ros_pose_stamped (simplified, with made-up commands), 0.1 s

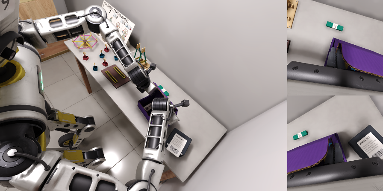R 569 -166 144, 52 6 -85, 6 -100 -4, 2. L 539 6 146, 51 11 -85, 27 -96 4, 2. Base. Camera 248 -371 783, 31 46 -83, 91 -40 11
right_pose: {position: {x: 0.5687, y: -0.1661, z: 0.1436}, orientation: {x: -0.963, y: -0.022, z: -0.269, w: 0.027}}
right_gripper: {position: 0.0019}
left_pose: {position: {x: 0.5386, y: 0.0060, z: 0.1455}, orientation: {x: -0.953, y: -0.138, z: -0.271, w: 0.019}}
left_gripper: {position: 0.0016}
base: {forward: 0.0000, left: 0.0000, turn_left: 0.000}

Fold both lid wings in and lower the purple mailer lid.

right_pose: {position: {x: 0.5535, y: -0.1600, z: 0.1351}, orientation: {x: -0.946, y: -0.015, z: -0.320, w: 0.042}}
right_gripper: {position: 0.0000}
left_pose: {position: {x: 0.5192, y: 0.0074, z: 0.1364}, orientation: {x: -0.930, y: -0.172, z: -0.323, w: 0.023}}
left_gripper: {position: 0.0000}
